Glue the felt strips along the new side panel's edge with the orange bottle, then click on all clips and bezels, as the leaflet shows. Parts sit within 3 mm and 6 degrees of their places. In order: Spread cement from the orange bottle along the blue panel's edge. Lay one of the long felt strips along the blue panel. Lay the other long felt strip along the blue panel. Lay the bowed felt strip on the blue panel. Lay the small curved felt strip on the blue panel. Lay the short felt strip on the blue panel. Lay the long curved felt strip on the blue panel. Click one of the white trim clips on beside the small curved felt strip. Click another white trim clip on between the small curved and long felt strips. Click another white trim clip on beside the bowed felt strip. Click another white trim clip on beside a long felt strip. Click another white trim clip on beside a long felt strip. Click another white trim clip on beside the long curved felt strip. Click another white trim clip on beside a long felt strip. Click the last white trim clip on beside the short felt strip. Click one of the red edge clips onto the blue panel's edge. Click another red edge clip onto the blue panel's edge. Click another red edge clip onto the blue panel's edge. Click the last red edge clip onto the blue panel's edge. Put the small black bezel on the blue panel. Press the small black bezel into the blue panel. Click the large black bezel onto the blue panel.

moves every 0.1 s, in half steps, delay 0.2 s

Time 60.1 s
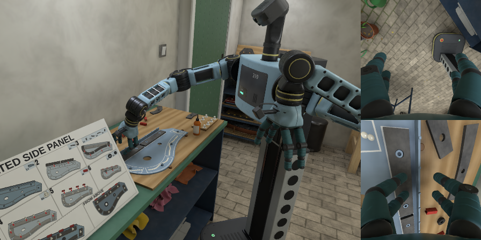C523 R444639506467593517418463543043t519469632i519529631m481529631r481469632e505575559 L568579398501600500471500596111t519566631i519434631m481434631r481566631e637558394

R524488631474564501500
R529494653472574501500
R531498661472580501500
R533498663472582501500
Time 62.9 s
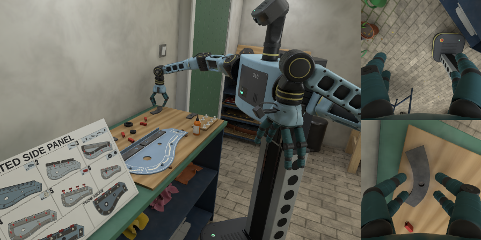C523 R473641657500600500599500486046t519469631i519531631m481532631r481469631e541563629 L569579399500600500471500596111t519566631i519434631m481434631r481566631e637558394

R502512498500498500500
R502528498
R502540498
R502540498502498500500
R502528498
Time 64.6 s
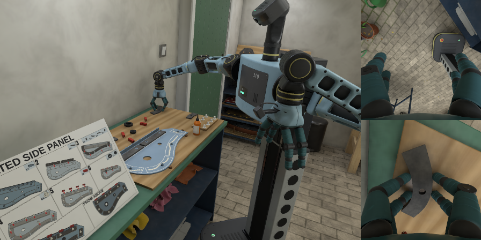C523 R473648656500600500599500488035t519475631i519527631m481527631r481475631e538567627 L569579399500600500471500596111t519566631i519434631m481434631r481566631e637558394

R500484500i500486496m500487497
R502464496r500510497
R504450484
R508452446500504500500i500488497
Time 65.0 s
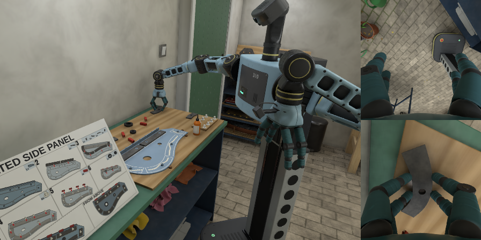C523 R472647656500600500599500488031t519478631i519525631m481525631r481477631e539566628 L569579399500600500471500596111t519566631i519434631m481434631r481566631e637558394

R511466406500506500500m500489497
R514480376500508500500
R516488361498508500500
R517492351498508500500
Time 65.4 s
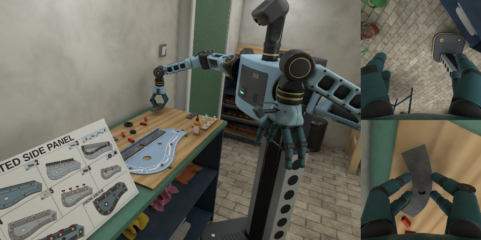C523 R473640646500600501599500486031t519478631i519525631m481525631r481477631e544561631 L569579399500600500471500596111t519566631i519434631m481434631r481566631e637558394

R519492343498510498500
R519494339498510498500
R519494339498510498500
R519496341498510500500
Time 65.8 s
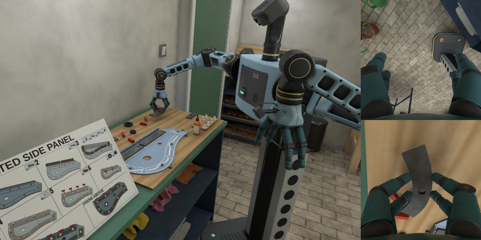C523 R476638620500600502598501480031t519478631i519525631m481525631r481477631e547557632 L569579399501600500471500596111t519566631i519434631m481434631r481566631e637558394

R519496341496510500500
R517496339496510500500e449536474
R517496337498510500500e439540464
R517498341498508500500
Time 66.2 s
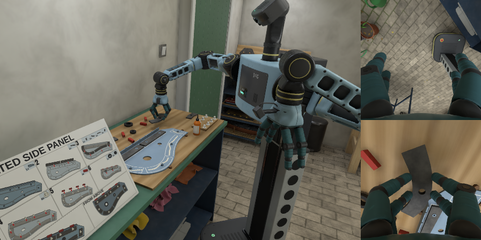C523 R479638592500600501597500474031t519478631i519525631m481525631r481477631e543561630 L569579399500600500471500596111t519566631i519434631m481434631r481566631e637558394

R519498343498508500500
R519498343498508500500
R519498341500510500500
R519500341500510500500
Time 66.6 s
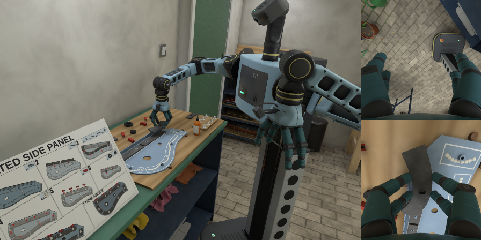C523 R482637564500600501595500469031t519478631i519525631m481525631r481477631e532569623 L569579399500600500471500596111t519566631i519434631m481434631r481566631e637558394

R517500343498510500500
R519500343498510500500
R517500343498510500500
R519502343498510500500
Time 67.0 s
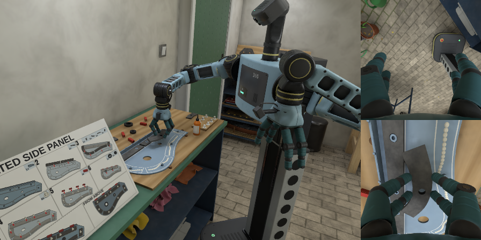C523 R485637536500600501593500463031t519478631i519525631m481525631r481477631e519578607 L569579399500600500471500596111t519566631i519434631m481434631r481566631e637558394

R519504345498508500500
R517504349498508502500
R516506359498508502500
R513508392498506502500
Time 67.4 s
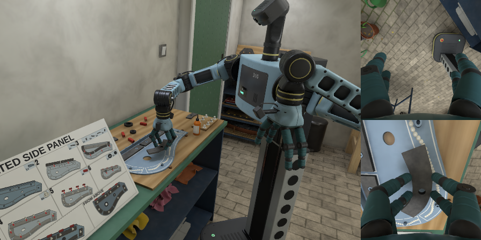C523 R488638508501600501591500458031t519478631i519525631m481525631r481477631e510584584 L569579398500600500471500596111t519566631i519434631m481434631r481566631e637558394

R510508430498504502500
R505504468
hold
hold
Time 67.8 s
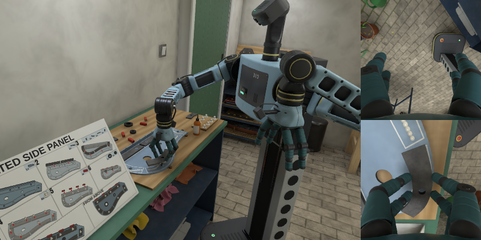C523 R490639489501600501589500455031t519478631i519525631m481525631r481477631e509586564 L569579398500600500471500596111t519566631i519434631m481434631r481566631e637558394

hold
hold
hold
hold
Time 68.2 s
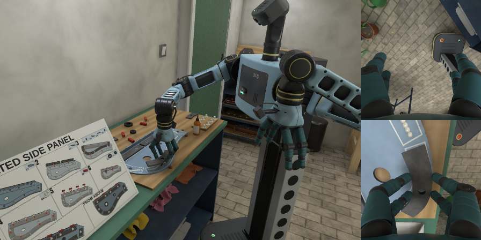C523 R490639489500600501589500454031t519478631i519525631m481525631r481477631e509586563 L569579398500600500471500596111t519566631i519434631m481434631r481566631e637558394

hold
R500498506
hold
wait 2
R502508504498502500500
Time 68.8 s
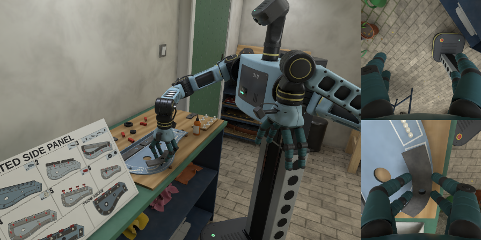C523 R490639489500600501589500455031t519478631i519525631m481525631r481477631e509586563 L569579398500600500471500596111t519566631i519434631m481434631r481566631e637558394

R502516504498504500500
R502524506498504500500
R502528506
R502524504500502500500
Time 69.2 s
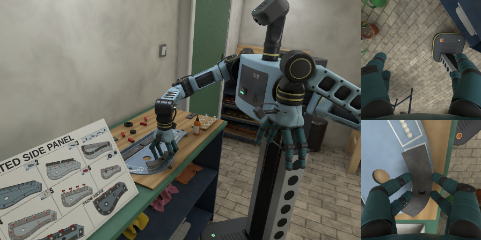C523 R490641489500600500588500453031t519478631i519525631m481525631r481477631e509586564 L569579398500600500471500596111t519566631i519434631m481434631r481566631e637558394

R502518502
hold
hold
hold
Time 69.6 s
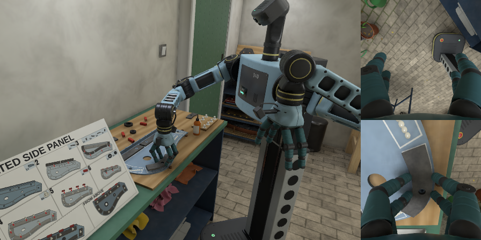C523 R490645490500600500588500452031t519478631i519525631m481525631r481477631e510588564 L569579398500600500471500596111t519566631i519434631m481434631r481566631e637558394

hold
R502502504
R502506502t500506498i500491498m500492498r500508498
R500508502t500502499i500497499m500497499r500503499
R500506502t500499500i500501500m500501500r500499500
Rt500497500i500503500m500503500r500497500
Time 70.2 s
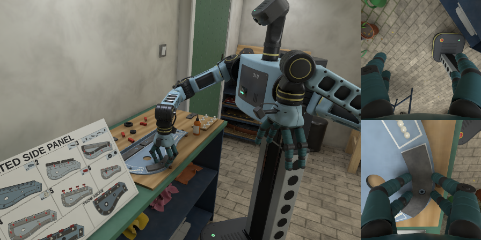C523 R490646490500600500588500452031t518477631i519525631m481525631r481476631e510588564 L569579398500600500471500596111t519566631i519434631m481434631r481566631e637558394

R502496502t500495500i500504500m500504500r500495500
R502480502m500504500
R500462506t500494500i500504500m500504500r500495500
R493450522498494500500
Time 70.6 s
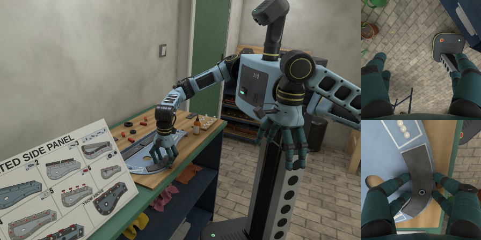C523 R490646490500600500588500452038t518474631i519529631m481528631r481473631e510588564 L569579398500600500471500596111t519566631i519434631m481434631r481566631e637558394

R485448544500484500500
R472458579500470500500
R461468609500460500500
R452478634500450498500
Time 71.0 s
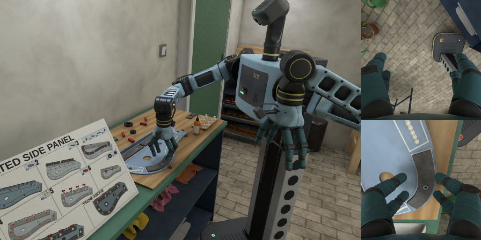C523 R488638494500600499590500457046t518469631i519531631m481531631r481469631e509586567 L569579398500600500471500596111t519566631i519434631m481434631r481566631e637558394

R446484646500446498500
R444488646502446500500
R446492642502446500500
R450498640502448500500
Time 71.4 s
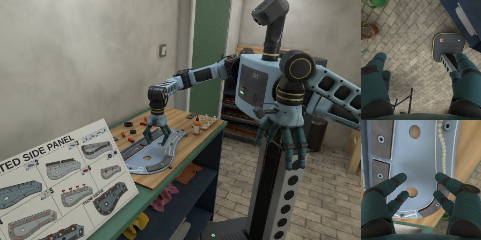C523 R480634516500600499599499486046t518469631i519532631m481532631r481469631e509581585 L569579399500600500471500596111t519566631i519434631m481434631r481566631e637558394

R452502636502450500500
R463506607500460500500
R476508573500474500500
R487506536500486500500
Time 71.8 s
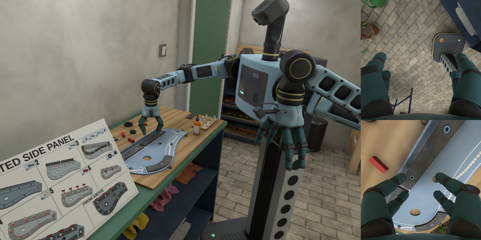C523 R471634540501600500599500517046t518469631i519532631m481532631r481469631e514576601 L569579398500600500471500596111t519566631i519434631m481434631r481566631e637558394

hold
hold
R502500500
hold
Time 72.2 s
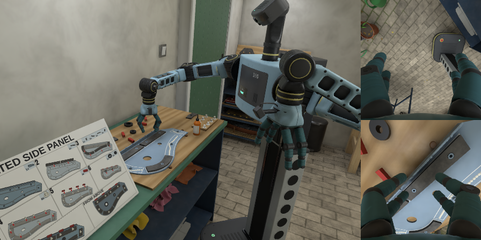C523 R468635547501600499597499526046t518469631i519532631m481532631r481469631e517575606 L569579399500600500471500596111t519566631i519434631m481434631r481566631e637558394

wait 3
R502498500
hold
hold
R502500500 B500500497
B500500490
B501500478
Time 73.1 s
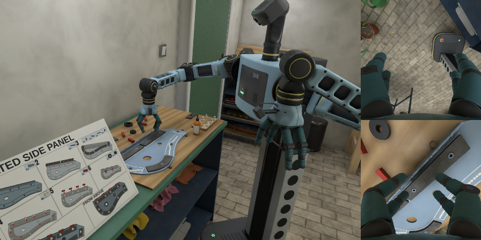C523 R468635547501600499597499526046t518469631i519532631m481532631r481469631e517575606 L569579399500600500471500596111t519566631i519434631m481434631r481566631e637558394

B502499466
B502499455
B502499446
B502499437
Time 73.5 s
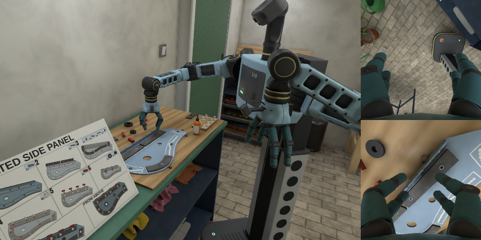C523 R470635557501600500598499518046t518469631i519532631m481532631r481469631e522575611 L560579401500600500479500598111t519566631i519434631m481434631r481566631e629558392

B503499430
B503499425
B503499422
B503498420
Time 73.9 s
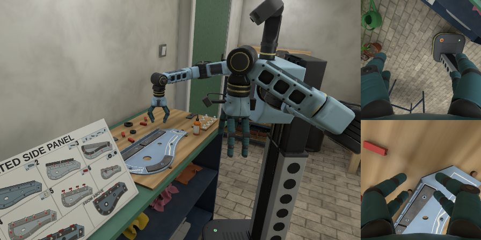C523 R479635582501600499600499499046t518469631i519532631m481532631r481469631e539575624 L537579412500600500498500600111t519566631i519434631m481434631r481566631e606558390

B503498420
B503499422
B503499426
B502499431
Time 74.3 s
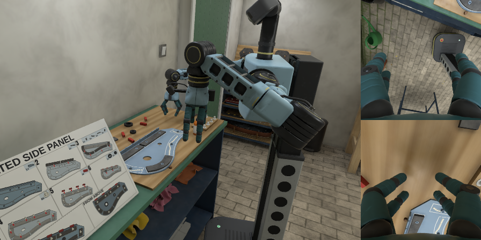C523 R497635610500600499597499476046t518469631i519532631m481532631r481469631e564575637 L514579431501600500521500598111t519566631i519434631m481434631r481566631e575558394

B502499439
B502499447
B502499457
B501499468
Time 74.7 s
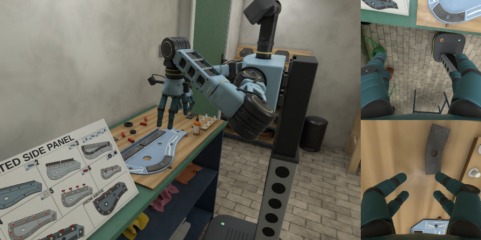C523 R516635629500600499591499458046t518469631i519532631m481532631r481469631e589575643 L498579451500600500540500592111t519566631i519434631m481434631r481566631e549558402

B501500480
hold
hold
hold
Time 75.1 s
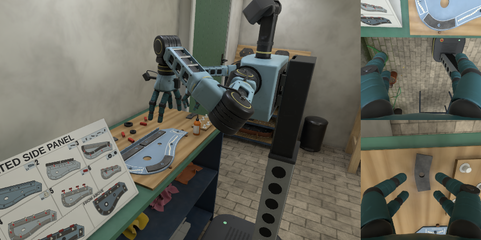C523 R525636636500600499587499450046t518469631i519532631m481532631r481469631e601575644 L492579460500600500547500588111t519566631i519434631m481434631r481566631e538558409

hold
hold
R503514500
R503528500
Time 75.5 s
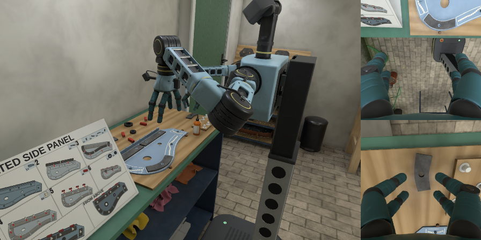C523 R525635636500600499587499450046t518469631i519532631m481532631r481469631e601575644 L492579460500600500547500588111t519566631i519434631m481434631r481566631e537558409

R503546497
R503554497501500501500
R504554498
R504544498501498501500
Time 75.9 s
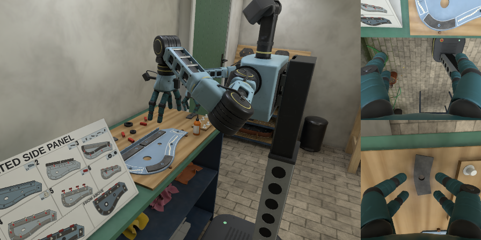C523 R525641636500600499587499450046t518469631i519532631m481532631r481469631e601577643 L492579460500600500547500588111t519566631i519434631m481434631r481566631e537558409

R503528500
R503514500t500504500i500495500m500495500r500504500
hold
R501504499t500504500m500495500r500504500
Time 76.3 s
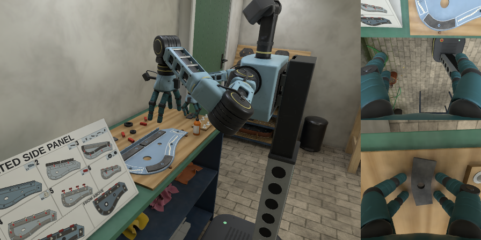C523 R525648636500600500587500451046t518469631i519532631m481531631r481469631e600579642 L492579460500600500547500588111t519566631i519434631m481434631r481566631e537558409

Rt500504500i500495500m500495500r500504500
R500502500t500504500i500495500m500495500r500504500
Rt500505500r500504500
Ri500500499m500495500r500504500
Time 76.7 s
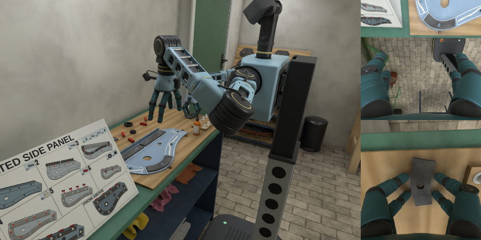C523 R525648635500600500587500451041t518473631i519530631m481528631r481474631e600580642 L492579460500600500547500588111t519566631i519434631m481434631r481566631e537558409

Rt500504501i500501500m500494500r500504501
Rt500505500r500504500
Rt500505500m500499499r500499500
Rt500506500m500499499
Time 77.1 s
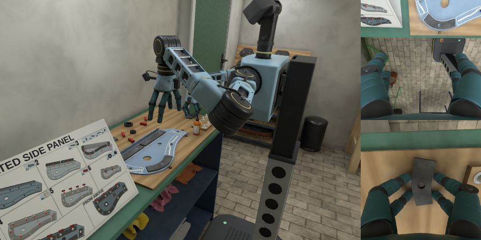C523 R525648635500600500587500451036t519477631i519529631m481528632r481477631e600580642 L492579460500600500547500588111t519566631i519434631m481434631r481566631e537558409

R503498500t500503499i500496499m500494498r500505499
R503490500t500505498i500490498m500488497r500511497
R503470497500498500500t500508497i500486497m500485496r500514496
R501448487500488500500
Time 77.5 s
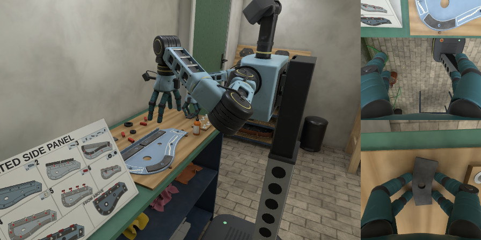C523 R525648635500600500587500451034t519479631i519529631m481527631r481478631e600580642 L492579460500600500547500588111t519566631i519434631m481434631r481566631e537558409

R496438458500460500500m500486497
R491444428500432500500
R486456407499412499500m500487497
R489470404499410499500
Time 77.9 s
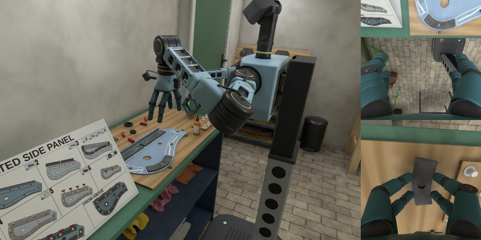C523 R525640631500600500593500463032t519480631i519528631m481526631r481479631e601577643 L492579460500600500547500588111t519566631i519434631m481434631r481566631e537558409

R491482417499420499500
R494492436500438500500
R496496463500462500500
R500498483
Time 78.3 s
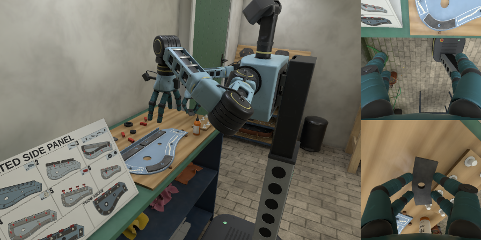C523 R522635616500600500599500514032t519480631i519528631m481526631r481479631e595577642 L492579460500600500547500588111t519566631i519434631m481434631r481566631e537558409

hold
hold
hold
hold
B500501500
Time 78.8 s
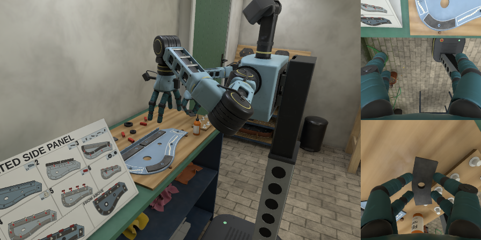C523 R522635612500600500597500526032t519480631i519528631m481526631r481479631e593577641 L492579460500600500547500588111t519566631i519434631m481434631r481566631e537558409

B500507502
B501518507
B502531512
B502543516
B502551519
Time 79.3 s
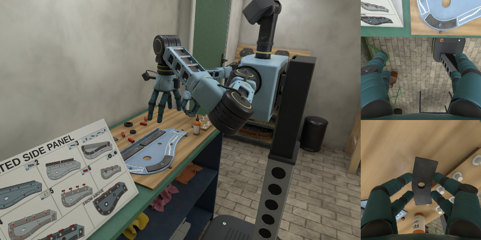C523 R520635610500600499596500526032t519480631i519528631m481526631r481479631e590577638 L492579457500600499546501589111t519566631i519434631m481434631r481566631e537558405

B502556521
B502558521
B502556520
B502550519
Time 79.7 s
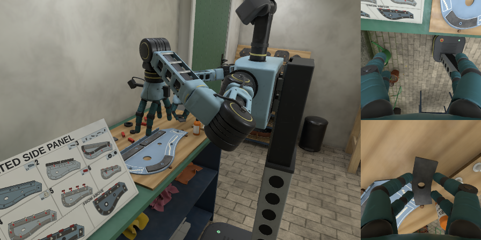C523 R504634587500600500595500532032t519480631i519528631m481526631r481479631e573577620 L484579432500600500542500591111t519566631i519434631m481434631r481566631e533558384

B502541516
B501530512
B501517507
B501508503
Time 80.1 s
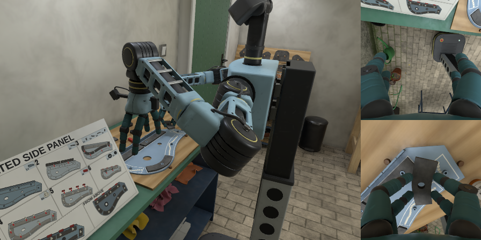C523 R490634562500600500593499537032t519480631i519528631m481526631r481479631e557577600 L478580407501600500536500593111t519566631i519434631m481434631r481566631e529558362

B502511504
B504522508
B506535513
B508546517
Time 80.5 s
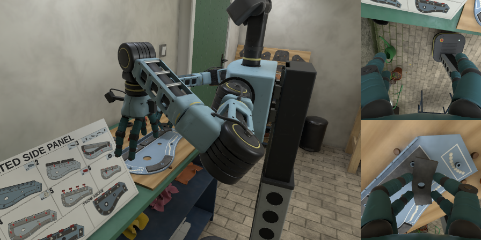C523 R487635557500600500592500538032t519480631i519528631m481526631r481479631e553577594 L478579402500600499535501594111t519566631i519434631m481434631r481566631e528558356

B509553521
B509557522
R504500502 B509557522
B509553520
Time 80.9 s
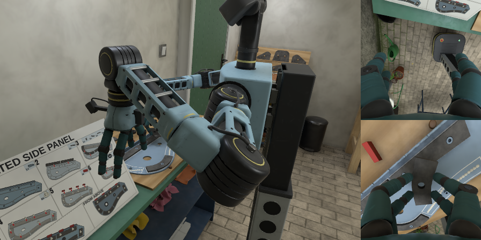C523 R473634535500600500590500543032t519480631i519528631m481526631r481479631e538577576 L471579380501600500530500595111t519566631i519434631m481434631r481566631e525558338

B508547518
B506538514
B504526510
B502513505
